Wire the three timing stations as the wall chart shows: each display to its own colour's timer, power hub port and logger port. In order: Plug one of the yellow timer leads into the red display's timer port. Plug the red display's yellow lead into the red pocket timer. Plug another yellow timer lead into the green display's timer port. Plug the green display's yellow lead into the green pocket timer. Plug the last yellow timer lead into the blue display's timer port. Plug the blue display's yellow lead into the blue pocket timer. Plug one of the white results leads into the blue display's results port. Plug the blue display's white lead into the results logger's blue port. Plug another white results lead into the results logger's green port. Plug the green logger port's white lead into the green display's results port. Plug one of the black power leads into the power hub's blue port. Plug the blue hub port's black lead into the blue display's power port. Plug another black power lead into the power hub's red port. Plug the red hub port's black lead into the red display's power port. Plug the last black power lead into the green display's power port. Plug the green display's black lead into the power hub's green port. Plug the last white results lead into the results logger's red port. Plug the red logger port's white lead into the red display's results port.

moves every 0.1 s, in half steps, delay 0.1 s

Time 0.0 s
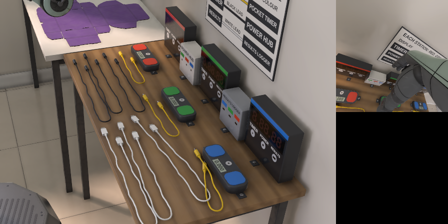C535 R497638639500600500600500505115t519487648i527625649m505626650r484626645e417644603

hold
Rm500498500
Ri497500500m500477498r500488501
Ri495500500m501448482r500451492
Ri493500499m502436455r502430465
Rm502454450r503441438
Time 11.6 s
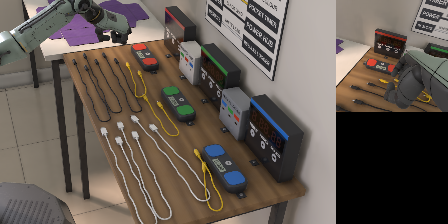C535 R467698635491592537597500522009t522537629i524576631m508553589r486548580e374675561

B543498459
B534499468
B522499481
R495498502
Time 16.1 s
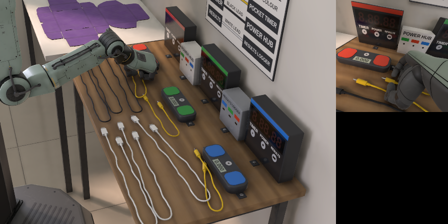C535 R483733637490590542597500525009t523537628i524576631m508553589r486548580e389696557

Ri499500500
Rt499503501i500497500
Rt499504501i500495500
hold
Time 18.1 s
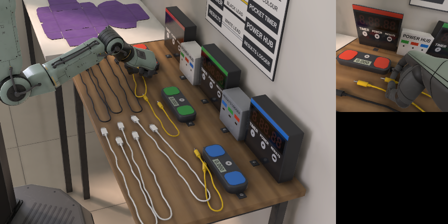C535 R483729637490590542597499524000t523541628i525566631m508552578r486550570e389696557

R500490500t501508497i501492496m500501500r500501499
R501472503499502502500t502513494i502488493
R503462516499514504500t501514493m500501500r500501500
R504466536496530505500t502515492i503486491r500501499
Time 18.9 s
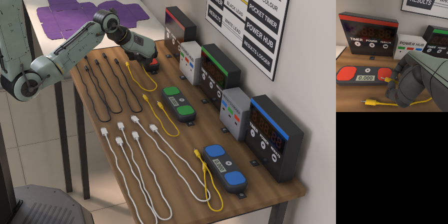C535 R485719648500591541599505490000t523542628i525566631m508554576r486552568e399696567

R509480567498558512500t504528482i506474480
R509478572500560513500
R509476572500560513500t504527482
R508478569500560513500
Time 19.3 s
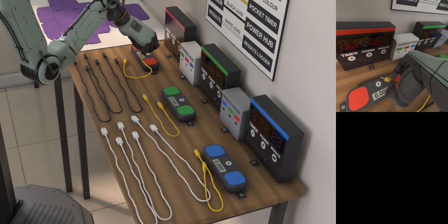C535 R488715663510592538584512448000t523543629i525566631m508554576r486552568e411689590

R507480567502558511500
R507480567504556512500
R511490562507552511500
R514506554505544508500
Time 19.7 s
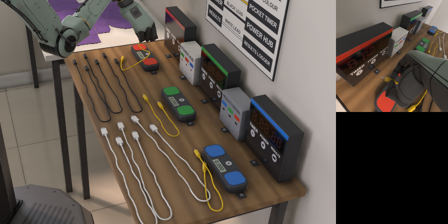C535 R490711678519592534552520417000t523543629i525566631m508554576r486552568e420676612

R514522544504534506500
R514532526503520503500
R511536511
R506522500502500501500
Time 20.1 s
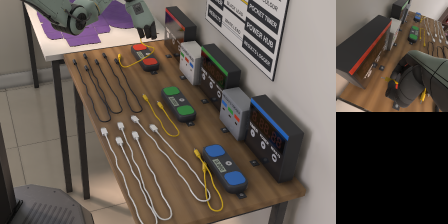C535 R493718686523592532532524408000t523543629i525566631m508554576r486552568e425668620

hold
Rt503525484i506475481r500500499
R500500500t503521487i505479484m500501498r500501498
Rt502517490i504482488m500501497r500501497
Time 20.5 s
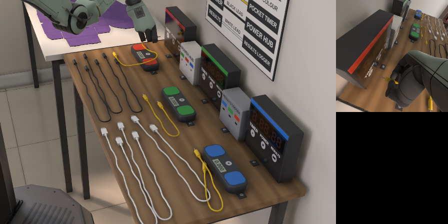C535 R493718686522592532532524408000t523543629i525566631m508554576r486552567e425668620

Rt501513493i503486491
Rt501512493i503487491m500499500r499500500
R509500504501502498500r500500501
R526500510501504496500
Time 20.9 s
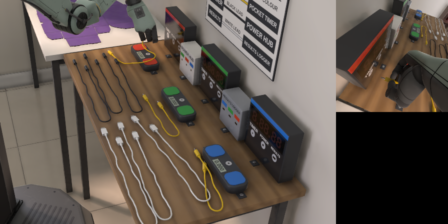C535 R494718686523592532532524408000t523542629i525566631m508554573r486552565e426667620

R532500512i503487492m500500502r500500501
R528500511501502498500t501514493i503486491
R522500508
R519500507t502516492i504484490
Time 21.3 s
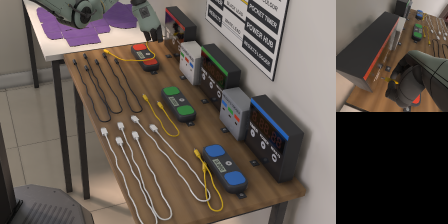C535 R500719689525591532530524408000t523542628i525566631m508554575r486552566e429662624

R513498505t501513494i502487492
Rt502514493i503486491
Rt504517491i502483488
Rt506520489i498481486
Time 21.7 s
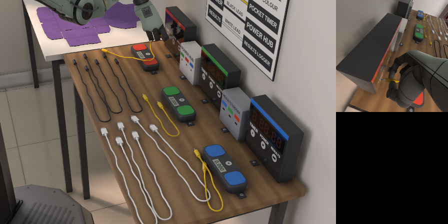C535 R502718689525591533531524408000t518543628i529566631m508554576r486552567e430661625

Rt508523487i503477483
Rt508525485i505475481
Rt509527483i506474479
R499500497
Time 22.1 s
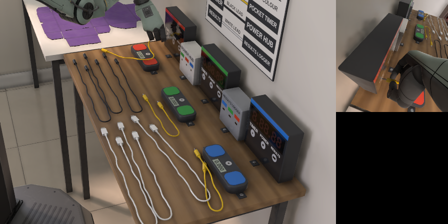C535 R502719690525591533531524408000t519543628i525566632m508554576r486552567e430661625

R489500494
R486500493
Rt506524486i506477483m500500499
R496498499t505520489i504481486m500501498r500501499
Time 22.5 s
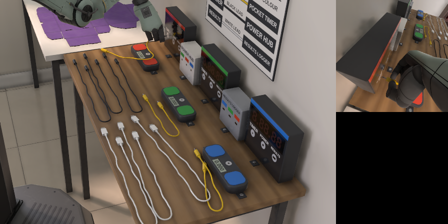C535 R500719688525591533530525408000t521543628i525565631m508554576r486552567e429663623

Rt505516492i504484489m500501497r500501498
Rt504512494i503487492m500501499r500500499
Rm500500501
R500500500i503488492m500499502r500500501
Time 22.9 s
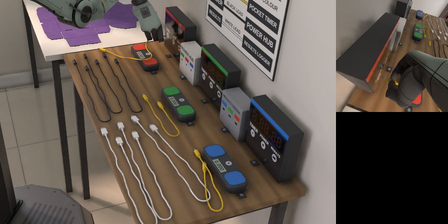C535 R500719688525591533531524408000t522542629i525565631m508555573r486552565e429664623

hold
R503498503499496504500
R507494505497492507500
R509494505500494506500
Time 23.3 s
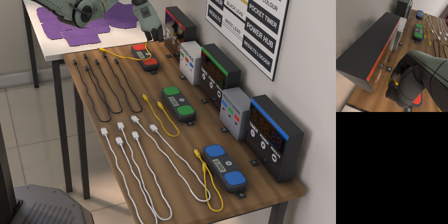C535 R500718689523592532532524408000t522542629i525565631m508554575r486553566e430662624

R509500504
R510500502
R511498504
hold
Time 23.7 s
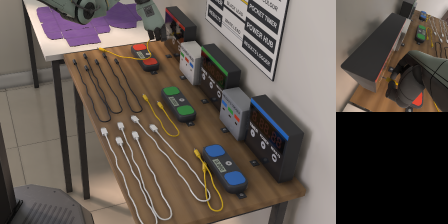C535 R502718690520592533533525409000t522542629i525565631m508554575r486553566e432660625

Rt504516492i503485490m500500501r500499501
Rt504519490i504482488
Rt505521488i505480485
R504498501t505524486i505478483
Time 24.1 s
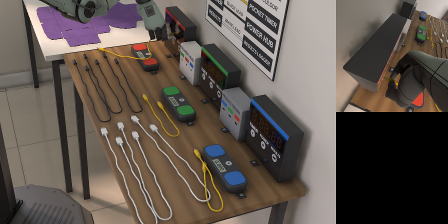C535 R503718690520592533533525409000t522542629i525565631m508554576r486552567e432660625

Rt506526484i506476481
R506498502t506527483i506475480
R511498504500502500500
R518496504500504500500
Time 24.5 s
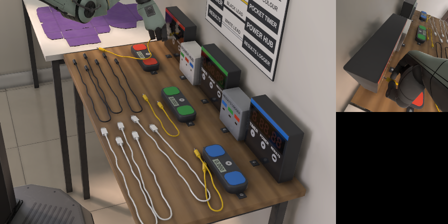C535 R503718690520592533533525409000t522543629i525566631m508554576r486552567e432659626

R521496506500504500500
R524496509500504500500
R522498508
R519496507t505527482
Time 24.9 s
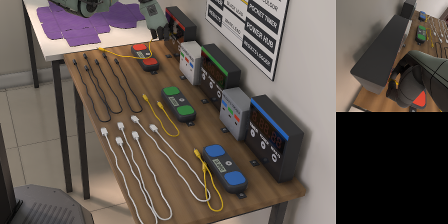C535 R505718691520593531530524408000t521543628i525566631m508554576r486552567e435655628

R519496507
R517496506t504517491i504483489
R510496502t501503499i500496498
R503496499501498498500t501499500i500500499
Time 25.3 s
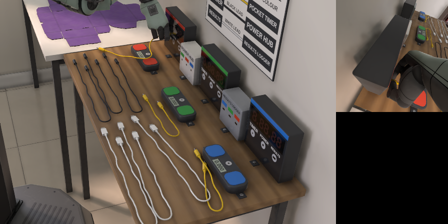C535 R505718691521593531530524408000t519543628i525566632m508554576r486552567e435655628

R493492495501496498500t501499500i500501500
R481490489500494500500t501499500
R471488485t500499500i500501500
R475488486t500496500i499504500
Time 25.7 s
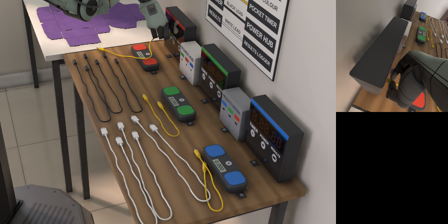C535 R503716689520592532533525409000t520541629i524567632m508554576r486552567e431661624

R488494493t501493500i499509499m500499506r500498505
R496500499500500500500t502492501i499509499m500499507r500499506
Rt501496500m500500507r500499506
Rt501500500m499500507r501499506
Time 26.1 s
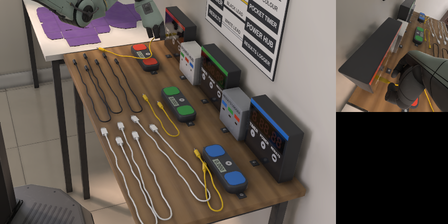C535 R500715688521592533534525409011t522534629i523576631m508553582r486550572e430663623

R497500497500496500500i500499500m499499507r501498507
R489500494498488499500t501503499i501496499m500499504r500499504
R478498492497476497500t500501500i500499500m500500502r500500502
R461498485494462493500t500501500r500500501
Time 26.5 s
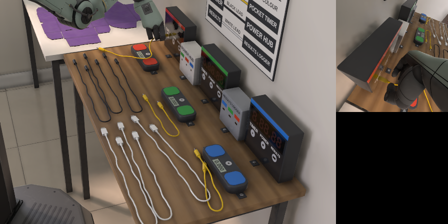C535 R499715687519592533540524411009t522536628i524575630m508552589r487548579e427667620

R450498479493452491500
R445498477493446491500
R443498476495442490500
R438500477496436488500
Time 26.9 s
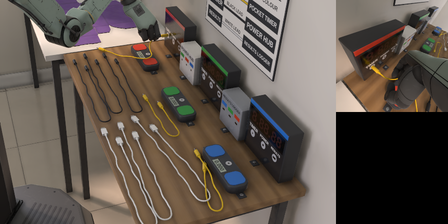C535 R487714683512593534571516432009t522536629i523576631m508553589r487548580e415681606

R436502476496434488500
R435504480500432489500
R438508483504430491500
R442512489505430491500
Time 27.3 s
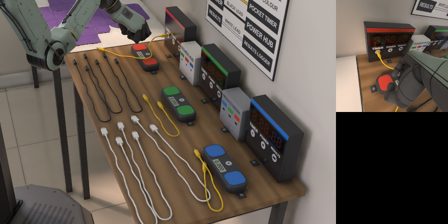C535 R473715678502593536597508476009t522536629i523576631m508553589r487548580e405691586

R445516494508430495500
R448518497510432497500
R451520499511432500500
R452520501510432502500
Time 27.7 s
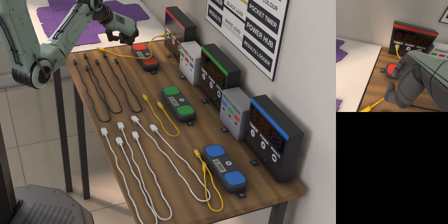C535 R460718677486592537596503528009t522536629i523576631m508553589r487548580e399695572

R454518502510434502500
R456518503510438502500
R458518504509442504500
R467514503507454505500
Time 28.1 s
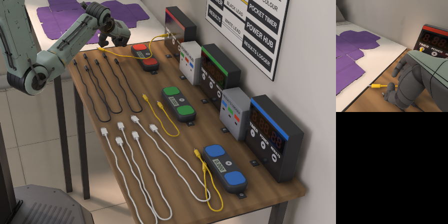C535 R449722677468589531571501570009t522536629i523576631m508553589r487548580e399695569

R478510502505466504500
R487506501503480503500
hold
hold
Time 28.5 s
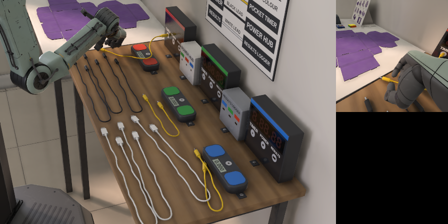C535 R444724678460588526554500584009t522536629i523576631m508553589r487548580e401695570

R497508507496504494500
R495516519492508488500
R494526528489510485500
R493532529487510484500
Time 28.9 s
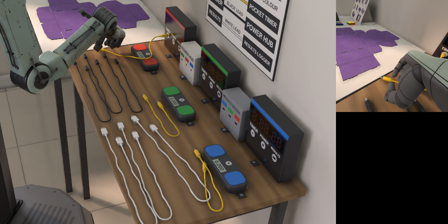C535 R444727680466591524557500582009t522536629i523576631m508553589r487548580e401695572

R495530519492506488500
R497526507
R500516500501502498500
hold
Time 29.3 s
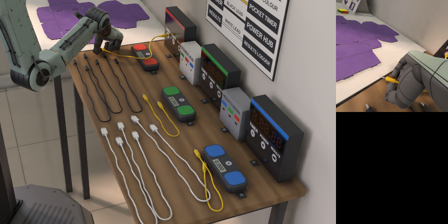C535 R443733684473594520560501580009t522537628i523576630m508553589r487548580e400695573

hold
Rt499500500i500498500
Rt500504500i501495500
hold
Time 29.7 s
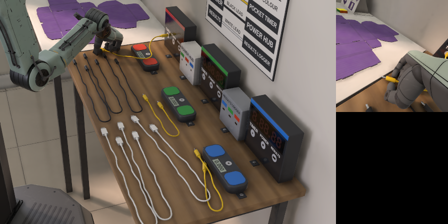C535 R443733684473594520561500579007t523537628i524574630m508553589r487548580e400695573

Ri501495500
Ri500495500
Ri500495500
Rt499502500i500495500
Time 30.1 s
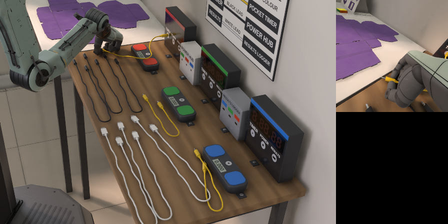C535 R443733684473594520561500579001t523540628i524568631m508553589r487548580e400695573

Rt499500500i500499499
Rt500504498i501496497m500500498r500500498
Rt501508496i502493495m500500496r500500496
Rt501509496i502492496
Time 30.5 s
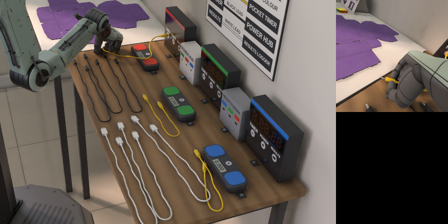C535 R443733684473594520561500579000t523541627i525567629m508553587r487548578e400695573

R500494500t500509497i501492497m500500496r500500496
R499486502t501509497m500500496r500500497
R499478502t500506498i500495498m500500496r500500497
R500474500t500503499i500497499m500500496r500501497
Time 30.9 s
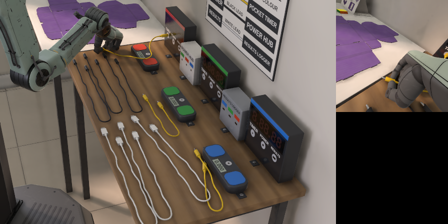C535 R443731684473594520561500579000t523542628i525566630m508553582r487549574e400695573

R500482500m500500496r500501497
Rr500501497
Rt501504498m500500497r500501497
hold
